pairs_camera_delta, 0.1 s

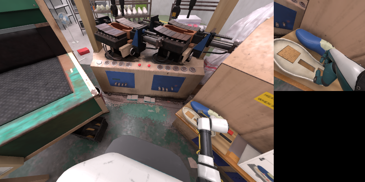R 519 251 692, 1 63 77, 80 -47 37, 16, tips 17 24 106, 17 68 108, 6 43 74, -10 40 66, -21 39 60. Base. Head 19 50. Camera 1478, -1 -63 -78

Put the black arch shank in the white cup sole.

position x=+35 y=+33 z=-27 rotation rx=+0.0 ry=-0.2 rz=-0.2 grip=-3 thumb thumb_x=+0 thumb_y=+2 thumb_z=-1 index index_x=+1 index_y=-3 index_z=-1 middle middle_x=+0 middle_y=+0 middle_z=+0 ring ring_x=+0 ring_y=+1 ring_z=+0 little little_x=-1 little_y=+1 little_z=+0 | base forward=+0 left=+0 turn_left=+0.0
